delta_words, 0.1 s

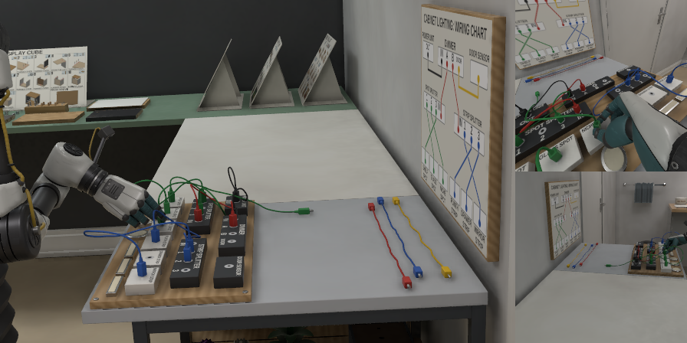R -239 483 1514, 53 73 44, 65 -1 -76, 0, tips 15 36 124, 16 57 126, 7 45 63, -10 43 56, -22 42 51. Base. Camera 1363, -1 25 97, 100 6 0

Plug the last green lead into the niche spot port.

R left 1 down 7 tipaway 0 close 1t503525489i505473488m499500500r500500500l500500500 B500500500
